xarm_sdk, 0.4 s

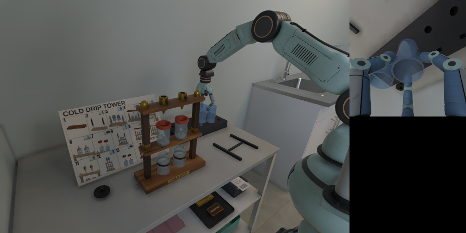R 622 -1 162, 0 0 -100, 92 40 0, 50, tips 0 -32 146, 28 17 146, -29 17 146. Base. Camera -106 705 568, 74 -52 -42, -57 -82 3
arm.set_servo_cartesian([621.5, -0.6, 162.1, 179.9, 0.2, 113.6])
arm.set_gripper_position(296)
arm.move_thumb(0.0, -32.3, 146.2)
arm.move_index(27.8, 16.7, 146.2)
arm.move_middle(-28.9, 17.1, 146.0)
base.move(0.0, 0.0, 0.0)

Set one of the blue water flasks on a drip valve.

arm.set_servo_cartesian([604.2, 29.8, 239.9, 179.9, 0.2, 113.6])
arm.set_gripper_position(210)
arm.move_thumb(0.0, -16.0, 140.3)
arm.move_index(7.2, 4.5, 137.3)
arm.move_middle(-8.7, 4.7, 138.0)
base.move(0.0, -0.1, 0.0)
